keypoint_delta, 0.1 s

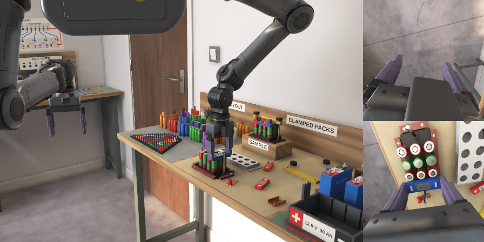R 129 447 1148, 0 100 0, 83 0 56, 72. L -394 339 1114, 0 100 0, 98 0 18, 94. Base. Camera 523, -1 27 96, 100 2 0

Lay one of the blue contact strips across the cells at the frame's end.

R500501500488500492513500509 L500500500 B500500500
